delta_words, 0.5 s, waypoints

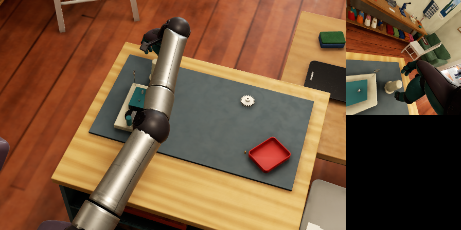R -63 1421 1326, 0 100 0, -56 0 83, 56, tips 15 11 124, 23 83 125, 7 83 125, -10 40 66, -22 39 60. Base. Camera 1555, 0 80 60, 100 0 0

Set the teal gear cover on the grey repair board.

R left 29 up 15 near 76 ccw 22 open 12t500493500i500505500m500506500l500500500 B500500500
